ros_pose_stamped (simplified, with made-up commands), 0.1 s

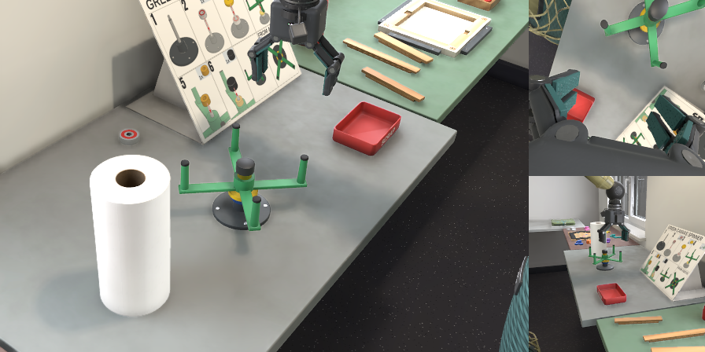R 637 -170 186, -5 -3 -100, 99 9 -5, 112. Camera 299 802 779, 28 -74 -62, -90 -42 9
pose: {position: {x: 0.6373, y: -0.1699, z: 0.1864}, orientation: {x: -0.673, y: -0.739, z: 0.027, w: 0.010}}
gripper: {position: 0.1119}

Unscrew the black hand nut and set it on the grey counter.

pose: {position: {x: 0.6442, y: -0.1368, z: 0.1782}, orientation: {x: -0.714, y: -0.700, z: 0.025, w: 0.007}}
